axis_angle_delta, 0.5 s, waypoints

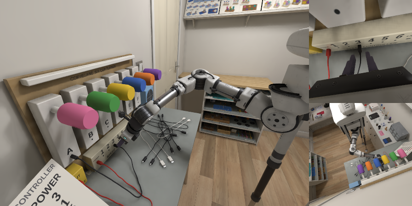R 885 164 909, 60 5 -80, 8 -100 0, 31. Base. Camera 503 604 1391, 36 -83 -43, -92 -39 -2

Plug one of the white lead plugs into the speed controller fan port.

position: -7.0 -2.1 0.5; rotation: -0.04 0.08 1.00 31.7
base: 0.0 0.0 0.0
